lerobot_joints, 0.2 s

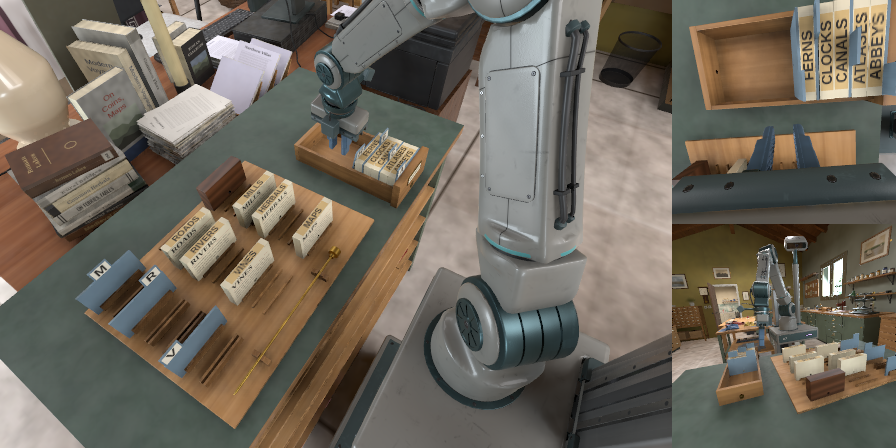R joints 49 26 22 111 -22 37 -101, 478 -271 143, 10 -14 -98, -99 3 -11, 22. Torso joints 565. Base. Camera 156 260 697, 32 -50 -81, -86 -52 -2
{"j1.pos": 49.1, "j2.pos": 25.7, "j3.pos": 22.0, "j4.pos": 111.4, "j5.pos": -22.3, "j6.pos": 37.4, "j7.pos": -100.5, "grip.pos": 20, "t1.pos": 565.0, "forward.pos": 0.0, "left.pos": 0.0, "turn_left.pos": 0.0}

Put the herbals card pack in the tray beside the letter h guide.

{"j1.pos": 43.7, "j2.pos": 27.2, "j3.pos": 23.6, "j4.pos": 109.7, "j5.pos": -20.7, "j6.pos": 41.1, "j7.pos": -96.0, "grip.pos": 39, "t1.pos": 565.0, "forward.pos": 0.1, "left.pos": 0.0, "turn_left.pos": 0.0}
